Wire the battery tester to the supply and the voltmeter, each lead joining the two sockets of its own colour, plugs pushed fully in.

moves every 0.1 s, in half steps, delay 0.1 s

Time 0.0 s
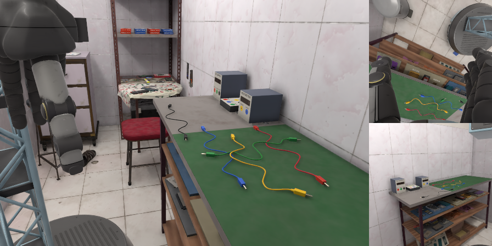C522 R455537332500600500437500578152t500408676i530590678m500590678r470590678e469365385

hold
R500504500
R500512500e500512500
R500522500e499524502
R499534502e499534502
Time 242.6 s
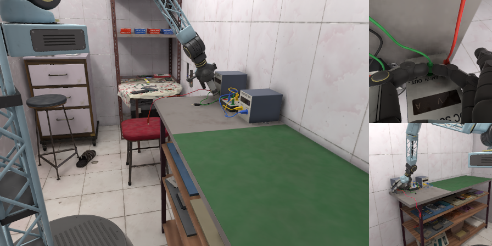C522 R542587585542585532477476594005t500484657i530594677m500512660r470595676e443436559

R502496501t500501500m500499500
R501488498t500499500m500501500
R500474493
R491452486500498503500t500498500m500501500e496452482
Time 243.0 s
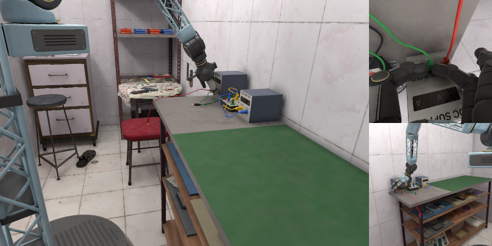C522 R542585585542585532477476594005t500484657i530594677m500512660r470595676e442435559

R481436478499492502500t500496500i500509496m500504500r500509496e487438478
R476450475498474499500t500493500i500517491m500508500r500516491
R478474476498456499500t500493501i500517490m500508500r500517490
R484490481497446500500t500496501i500514490r500516490
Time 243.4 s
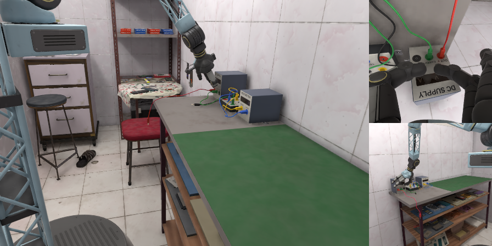C522 R538575580538585537464476590015t500479657i530606671m500518660r470605670e440425555

R486496482497444500500i500512491r500512492
R484498481498444499500i500511491r500510493
R485500484498444499500i500508493r500507494e532512487
R486502485498444499500i500505496e533518490
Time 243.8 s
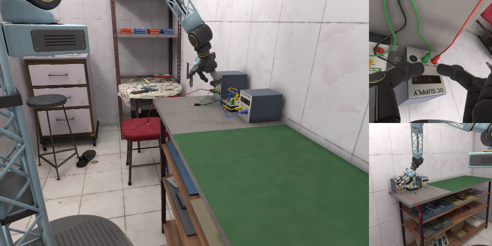C522 R534573577521585548430479569022t500476658i530621660m500522660r470622660e446424552

R486502482498444499500
R487502480498444499500r500505496
R486502482500444500500r500505496
R486504482501444498500
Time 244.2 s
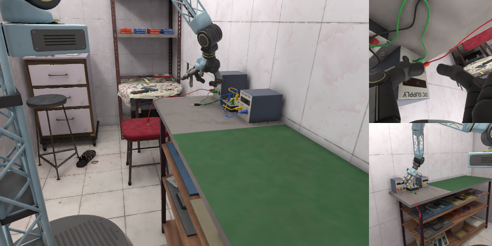C522 R531574573501586551408481534022t500476658i530625657m500522660r470622660e452427550

R488504483501444498500r500502498
R488504483500444497500
R488506483500446497500e521530498
R488506483501446498500
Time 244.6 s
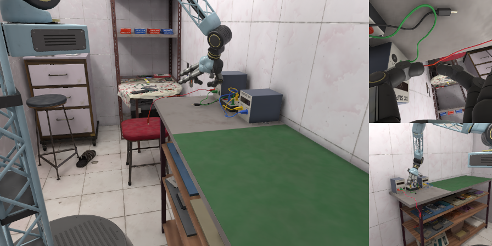C522 R528574569482586548402483493022t500476658i530625657m500522660r470624657e459431547

R488506483501444498500
R488506483501446498500
R488506483501446498500
R488506483501446498500
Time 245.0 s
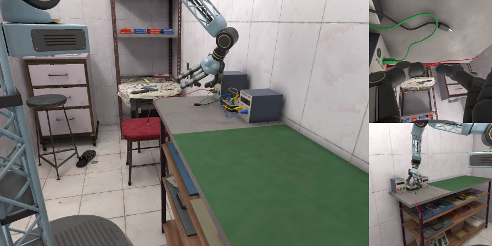C522 R524576565466586538412485454022t500476658i530625657m500522660r470625657e463437547

R489508484501446498500
R488508486501446498500
R488510486501444498500
R490510487501444498500
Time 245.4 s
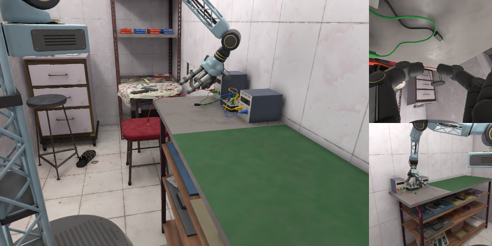C522 R522577561454586522439487422022t500476658i530625657m500522660r470625657e465442547

R490510487502446501500
R491512486502446501500
R491514486501446498500
R491520488501448498500
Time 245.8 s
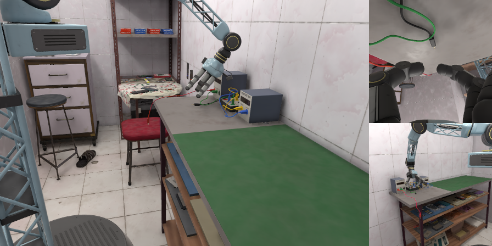C522 R520580557449586503476489404022t500476658i530625657m500522660r470625657e464448549

R491526488503454500500e486530519
R496526492500472500500e492528514
R497522498
R498512499500498500500
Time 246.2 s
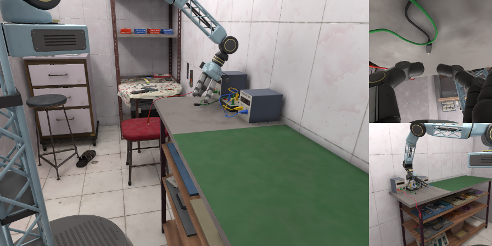C522 R518585555450586490503490401022t500476658i530625657m500522660r470625657e462453553

hold
hold
hold
R496510502500504503500
R493520502498506506500
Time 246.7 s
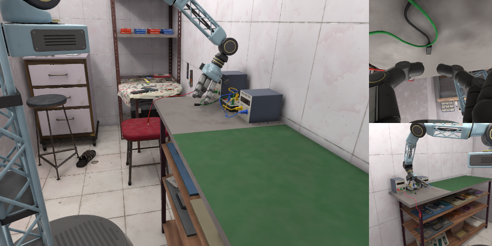C522 R518586555450586490504490401022t500476658i530625657m500522660r470625657e462454553

R493530502498504506500
R494534501
R496530499
R498524499
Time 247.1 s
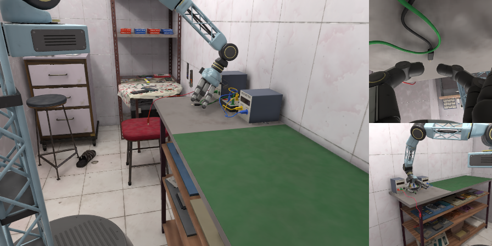C522 R517592556447584490501489401022t500476658i530625657m500522660r470625657e464460552

R503518500
R506514499
R508508499
R510504500
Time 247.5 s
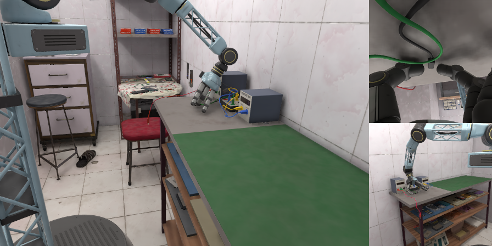C522 R517596555447584490501489401022t500476658i530625657m500522660r470625657e466463552

R510506500
R508506499
hold
R501506498t500498501
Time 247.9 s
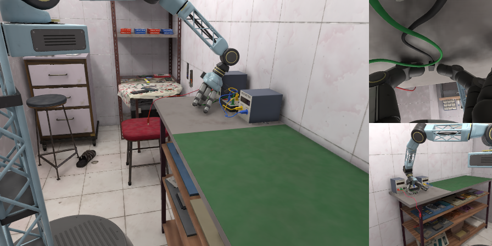C522 R519596556447584491501490401021t500477657i530625657m500522660r470625657e467464551

hold
hold
R501504496t500502501m500496499
R500502493t500503501m500495499
R500504493t500504501m500495500
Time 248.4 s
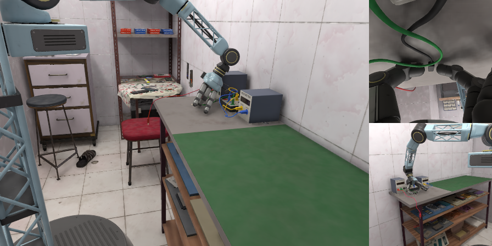C522 R519597555447584491501490401019t500478657i530625657m500520660r470625657e467464551

Rt500503501m500495500
R498506499t500503501m500495500
R498508499m500495500
Rt500503501m500495500
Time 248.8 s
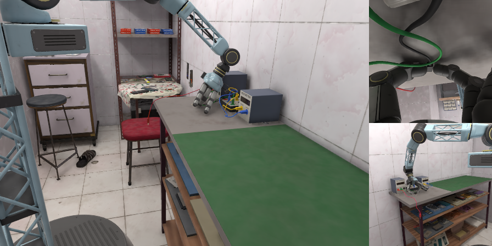C522 R519597555447584491501490401009t500482657i530625657m500514660r470625657e467464551

Rt500501500m500496498r500499501
Rt500506497i500496503m500488493r500494505
Rt500511494i500493506m500480487r500493506
R498504496t500512494i500493506m500479487r500492506
R498500496i500492506r500492506
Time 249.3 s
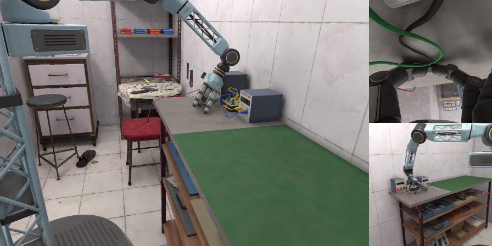C522 R519597555447584491501490401006t500483656i530622659m500512659r470621660e467464551

R494492498i500492506r500492506
R487484500t500513494i500492506r500492505
R482478501i500492506m500479487r500492505
R477476500t500510495i500492505m500484491r500492505
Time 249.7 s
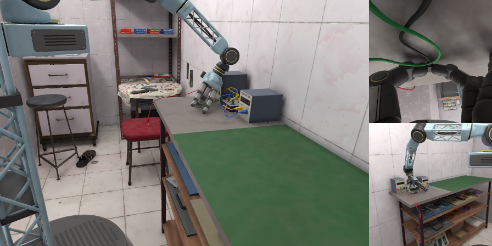C522 R518595555447584490501489401005t500483657i530614666m500511659r470611668e466462551

R477472500t500506497i500492505m500489494r500492505
R478470499t500505498i500492505m500490495r500492505
R484470501i500492504r500494503
R490474500i500495503
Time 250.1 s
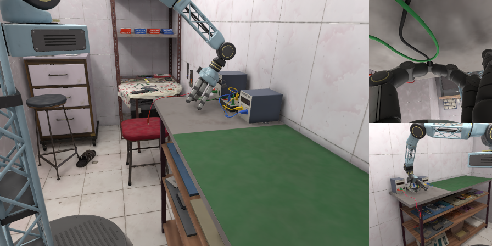C522 R513589555447585491501490401005t500483657i530605672m500512660r470601674e462455553

R497484500
R498494499t500506497i500497501r500498501
Ri500499500r500498501
Ri500499500
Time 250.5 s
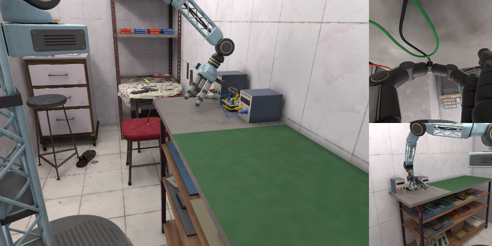C522 R512586555447584490501489401005t500483658i530598675m500512660r470597676e460452554

Ri500508495r500508495
Ri500513493r500513493
Ri500513492r500513493
Ri500512492r500512492
